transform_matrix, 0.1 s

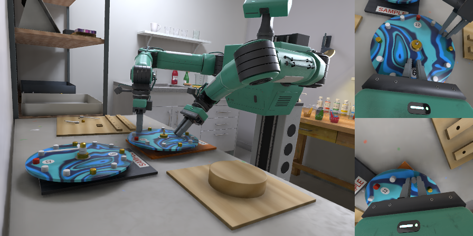R 602 -77 51, 0 0 -100, -46 -89 0, 17. L 479 16 52, 68 0 -73, 0 -100 0, 13. Base. Camera 962 799 292, -51 -84 -19, -86 50 8
right matrix: 0.889 -0.458 -0.001 0.602 -0.458 -0.889 0.000 -0.077 -0.001 0.000 -1.000 0.051; gripper: 0.017
left matrix: 0.733 0.002 0.680 0.479 0.001 -1.000 0.002 0.016 0.680 0.000 -0.733 0.052; gripper: 0.013
base: 0.000 0.000 0.000

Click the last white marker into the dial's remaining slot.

right matrix: 0.889 -0.458 0.000 0.603 -0.458 -0.889 0.000 -0.077 0.000 0.000 -1.000 0.051; gripper: 0.025
left matrix: 0.742 0.002 0.670 0.479 -0.002 -1.000 0.005 0.017 0.670 -0.005 -0.742 0.045
